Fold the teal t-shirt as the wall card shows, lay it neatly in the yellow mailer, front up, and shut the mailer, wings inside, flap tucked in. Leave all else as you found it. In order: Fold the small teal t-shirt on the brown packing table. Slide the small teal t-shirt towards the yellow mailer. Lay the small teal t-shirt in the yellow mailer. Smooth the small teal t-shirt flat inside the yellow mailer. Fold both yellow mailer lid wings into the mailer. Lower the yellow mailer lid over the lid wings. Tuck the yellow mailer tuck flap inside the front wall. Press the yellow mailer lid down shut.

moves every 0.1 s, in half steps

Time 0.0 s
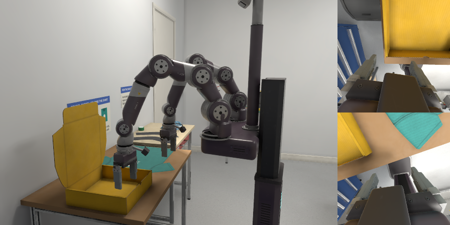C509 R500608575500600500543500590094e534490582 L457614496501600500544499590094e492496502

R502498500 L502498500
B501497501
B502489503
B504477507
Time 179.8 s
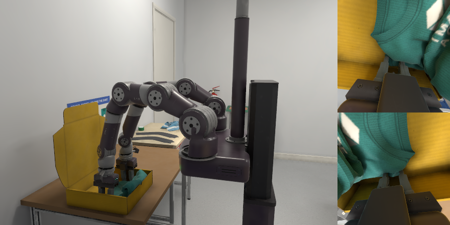C509 R448642560503600508404501529030e479523553 L433642504498600491596499472029e459521495

R502502500500500500494 L500504500500500502495
hold
R500504500 L498502500
hold
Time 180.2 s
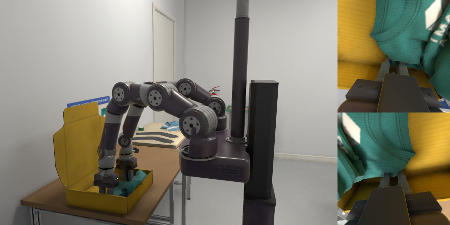C509 R448642560503600508404501529025e479523553 L433642504498600491596500471025e460521495

R502502500500500502495 L500502500500500500495
hold
R502502502502500500495 L500504498500500500494
R500502502
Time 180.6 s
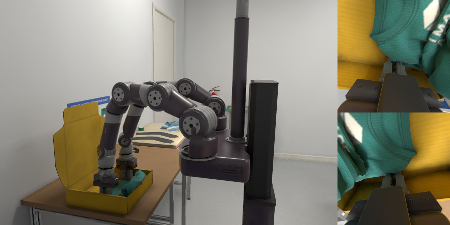C509 R448642560503600508404500529015e479523553 L433642504498600491596500471015e459521495

R500504500500500500495 L500502500500500500495
hold
R500502500500500500496 L500504498500500502497
hold
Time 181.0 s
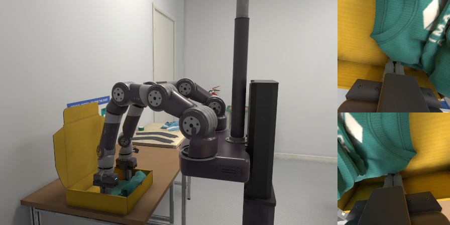C509 R447642560503600508404500529006e479523553 L433642504497600491596500471008e459521495

L500502498
hold
R500504502 L500504500
hold
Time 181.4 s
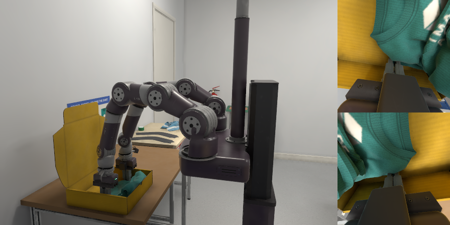C509 R447642561503600508404500529006e479523553 L432642504497600491596500471008e459521495

hold
R502502500
hold
R502504500 L500502498
hold
hold
hold
hold
hold
hold
L502504500
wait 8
L502502498
hold
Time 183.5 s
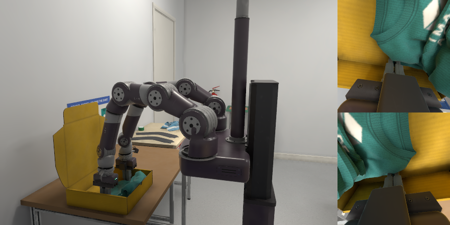C509 R447642560503600508404500529006e479523553 L432642504497600491596500471008e459521495

hold
hold
L500504500
hold
hold
L502502498
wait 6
L500504500
hold
hold
hold
L502502498
hold
hold
hold
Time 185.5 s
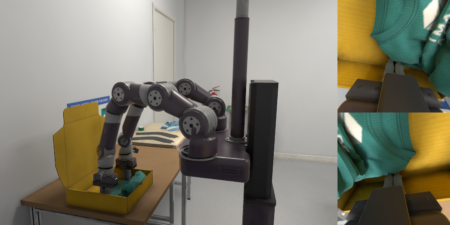C509 R447642560503600508404500529006e479523553 L432642504497600491596500471008e459521495

L502504500
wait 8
L500502498
hold
hold
hold
R500502500 L500500500
R498498500 L500498502
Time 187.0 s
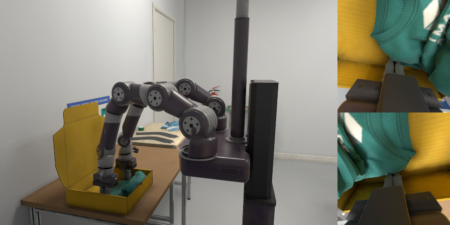C509 R447642560503600508404500529006e479523553 L432642504497600491596500471007e459521495

R498496500502500500500 L498496502
R496494500 L496494502500498498500
R494494500502498502490 L494494504
R492494498 L492496506502500502500
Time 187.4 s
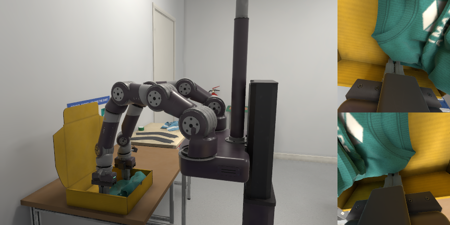C509 R445641561502600509404500528004e479523553 L431641505498600492596499472006e459521495

R488496498500500502500 L492498508
R486498500500502504500 L490498508502500502500
R486498500500500504500 L488498508502500504495
R486498498500500504500 L486496510
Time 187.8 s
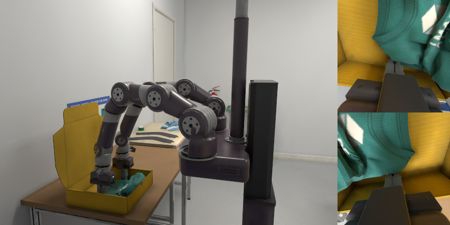C509 R442640560500600509404498528004e478523552 L428641507496600493596502472004e459521495

R484498498500500504500 L486498510502500504500
R482498500500500504500 L486498510502500504500
R484498500500500504500 L486498510502500504500
R484498500500500504500 L486498510502500504500
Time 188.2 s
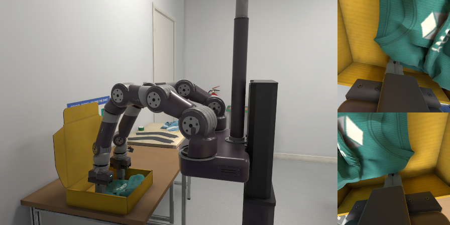C509 R438640560498600509404495528004e478524552 L425640509494600494596505472004e459522496

R484498498502500506500 L486500510502500504500
R484498498 L486498510502500504500
R484498500500500504500 L486498508502500504500
R484498500500500504500 L486500508502500504500
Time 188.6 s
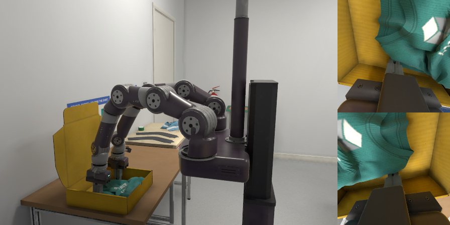C509 R434640560495599509404492528004e477526552 L421641511491599495596507472004e459523496

R486500500500500506500 L486500510502500504500
R486500500 L486498510504500504500
R484498500500500504500 L486498508504500504500
R484498500500500504500 L486500508502500504500
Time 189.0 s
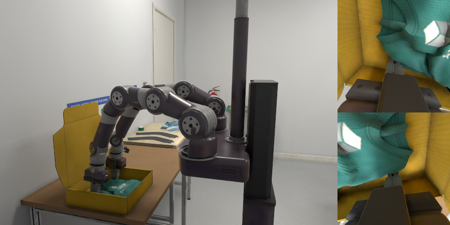C509 R431640560492599509405490528004e477527552 L418641514489599497596510472004e458525496

R486498500500500506500 L486500508502500504500
R488500500 L488500508502500504500
R488500500500500504500 L490498506502500504500
R490498500 L492498504
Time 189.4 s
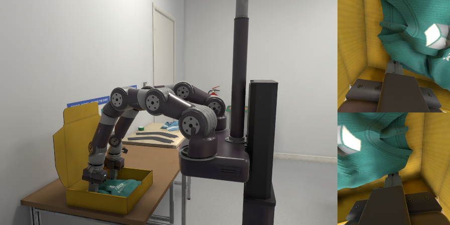C509 R428641560489599509405487528004e476528552 L415641515487599498595512473004e458526496

R494498500 L494500504
R496498500500500502500 L496500502502500502500
hold
hold
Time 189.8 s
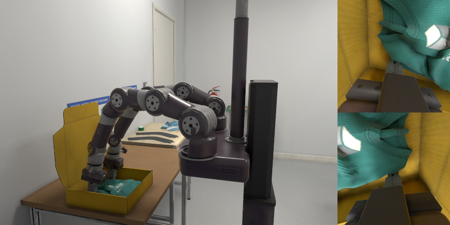C509 R427641560488599509405486528004e476528552 L414641515486599499595513473004e458526496

R502500500
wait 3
R500498500 L500498502
R498498498 L500498504500502502500
R496498498502502502500 L498500504
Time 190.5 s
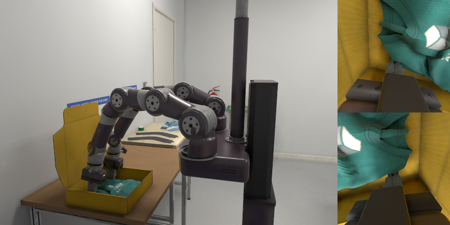C509 R426641560488599509405486528004e476529552 L414641516486599499595513472004e458526497

R496498498 L498500504500500502500
R494498498 L496498506500500502500
R494498498500500502507 L496498506500502502508
R494498498 L496498506500502504500
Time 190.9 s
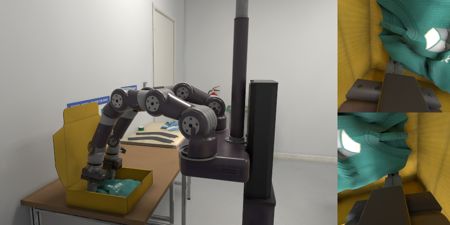C509 R425641560488599510405485528005e476529552 L413641517485599499595514471005e458527497

R496496498500500502510 L498498504500500504510
R498496500500500502508 L498496502502500502508
R498496500500500502508 L498496500502500500508
R498496500 L498496500500500500500
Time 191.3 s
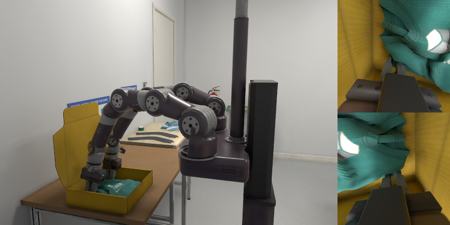C509 R424640560486599510405484528023e476529552 L412640518483599500594516471023e458527497

R498496500500500500503 L500496500500500500503
R500492500 L502492500
R502486500 L502488500500500502500
R502478502500500502500 L502478498
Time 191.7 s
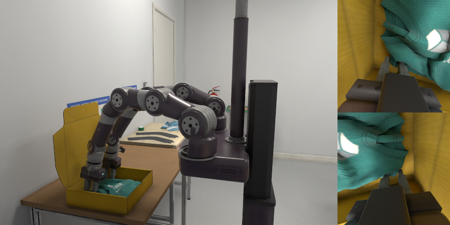C509 R423639560486599510405484528026e476528552 L412639518483599500594516471026e458526497

R504470502 L502468498
R504462502502500502500 L502462496
R504458502 L502458496500500502500
R504458504500500502500 L502458494502500502500
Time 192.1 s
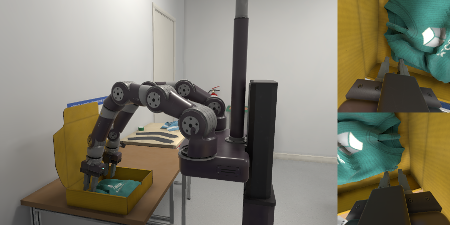C509 R423631561485598511406482528026e478522552 L412632517482598500594517471026e460519496

R508458506 L502458494502500502500
R514456508498500504500 L504456490502500504500
R522454512498500506500 L508454482504500504500
R532452516500500506500 L514452476504500504500
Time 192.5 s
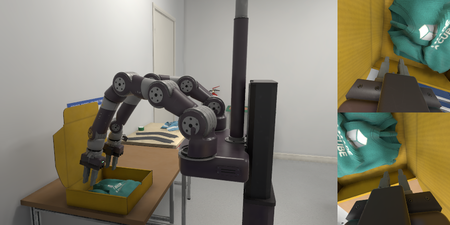C509 R426622563481598509406480528026e482512553 L412622515479598502594521472026e462510493

R538450520500500506500 L516450472504502504500
R542452522498500506500 L518452470504502504500
R544456522498498504500 L518456470504500502500
R540462518500498502500 L518460472504500502500
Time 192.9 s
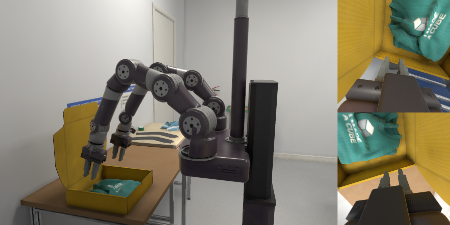C509 R435612567477597508407475528026e489500556 L416612509476597506593524472026e466499487

R534468516500500502500 L514466476
R526474514 L512474480500500502500
R520482510500500502500 L508482486
R512490504 L506490494500500500500
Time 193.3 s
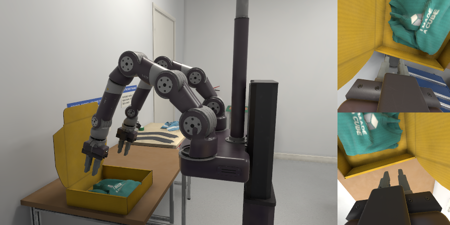C509 R440606570475596508408473528026e495494558 L418607505475596507592526472026e469493484

L502496498
R502498500
hold
hold
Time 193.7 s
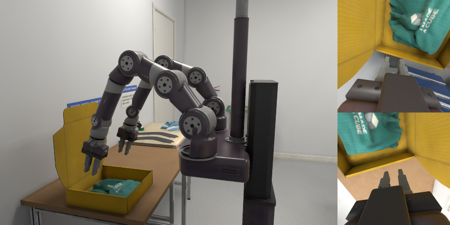C509 R441606570475596508408473528026e495493558 L418606504475597507592526472026e469493484

L504498504502496500500
R504498500 L504498508504492498500
R504498502 L502500510504488498500
R504496504 L500502514504484498500
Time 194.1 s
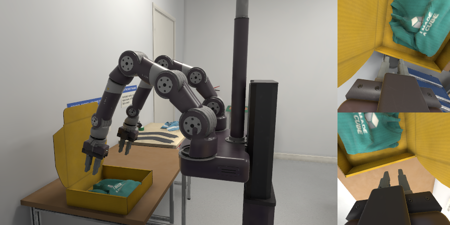C509 R441606571475596508408473528026e495493558 L418606506475597507594526478026e469493484

R504496506 L502504520506480496500
R506496506 L502504522508476496500
R506496506 L502506526510470496500
R506494506 L500508528510468496500
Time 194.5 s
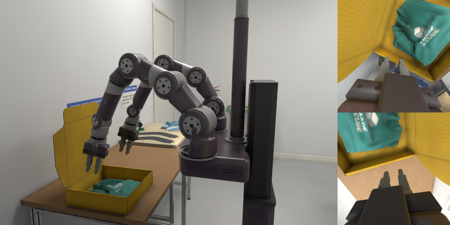C509 R442605572475596508408473528026e496493559 L418608511477597508597524497026e469495487

R506494508 L502510528510468494500
R506494508498500498500 L502510528510468494500
R506494506 L500510530510466496500
R508496506500500500500 L500512530510466496497
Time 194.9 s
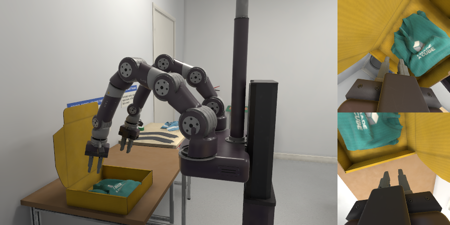C509 R443605574476597507407474528026e497492560 L418610517478597509595519523026e468499491

R508496508 L498512528510468494500
R506494508 L500512526510468494500
R506494506 L500512528512468496500
R506494506 L498512528512468496500
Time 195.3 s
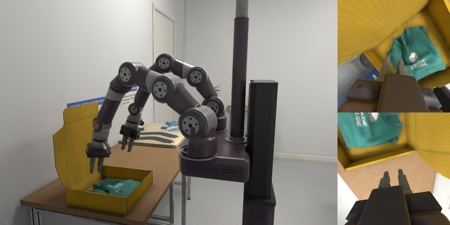C509 R444604575475597508407474528026e498491561 L417614524480597511587513547023e467503494

R506494506 L496514528510466496500
R506494506 L496516530508464498500
R506496508 L496516530506464500500
R508496508 L496516530506464500500
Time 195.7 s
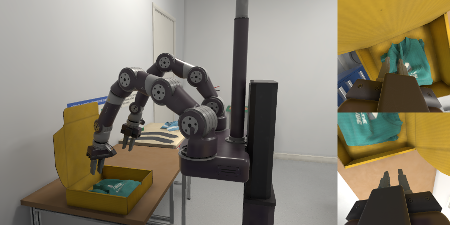C509 R445603577475597508407474528026e498490562 L416617530479597511572508569023e466508498

R508494506 L496520530508464500500
R506494506 L496522528508464500500
R506494506 L494522526508464498500
R506494506 L494522522508464498500
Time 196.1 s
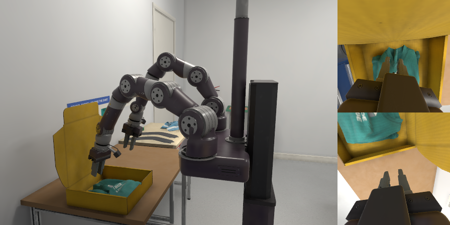C509 R446602579475597507408474528026e499490563 L414622537477597509550504587023e466515503

R506494506 L496524516506464500500
R506494506 L496524512506466500500
R506496506 L496524508504480500500
R506496506 L496522506502494500500
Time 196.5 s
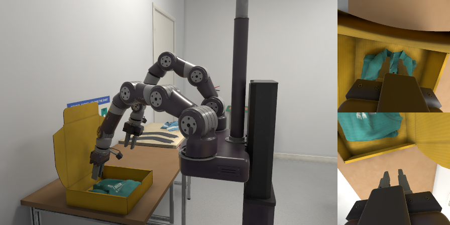C509 R447602581475597508408474528026e500489564 L413628540476597507529500596023e465522505

R506496504 L498518502
R504496502 L500516500
R504496500 L500512500
R504496500 L500508500
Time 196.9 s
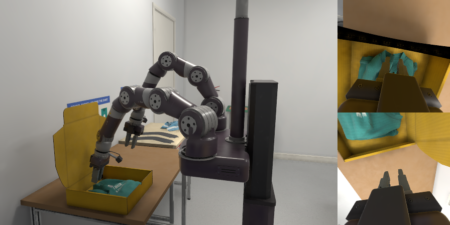C509 R448601581475597508408474528026e501489564 L413632540476597507529500596023e465526506

R502498500 L500504498
hold
hold
hold
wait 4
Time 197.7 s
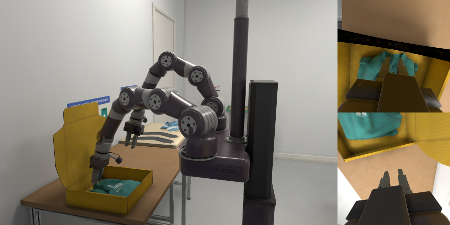C509 R448601582475597508408474528026e501489564 L412633540476597508529500596023e464526506

R502498496 L502502498
L502508498
L502514496
L502516496
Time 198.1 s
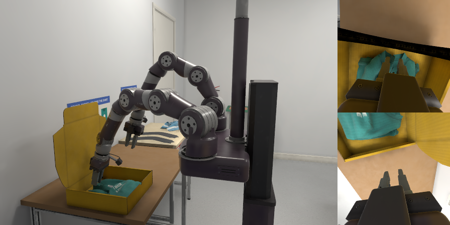C509 R448601581475597508408474528026e501489564 L412635540476597507529500596023e464528506

L504518498500500502500
L504518498
L502514498
L502512498
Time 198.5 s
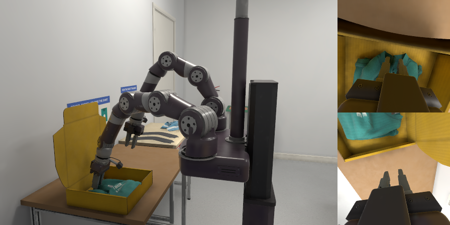C509 R448601581475597508408474528026e501489564 L413639540475597507529500596023e464531507

hold
hold
hold
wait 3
L500500498
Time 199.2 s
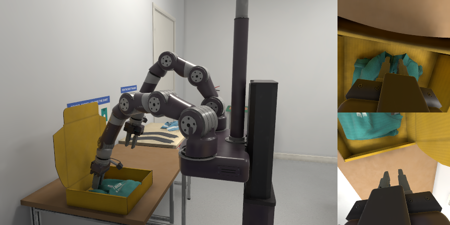C509 R448601581475597508408474528026e501489564 L413640540475596507529500596023e464532507

L500502498
hold
L502502498
L502502500
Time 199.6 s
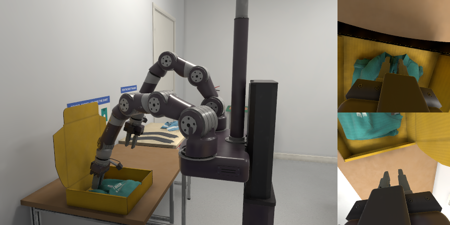C509 R448601581475597508408474528026e501489564 L412641540475596507529500596023e464533507

L502502500
L500502498
L500502498500500500508
hold
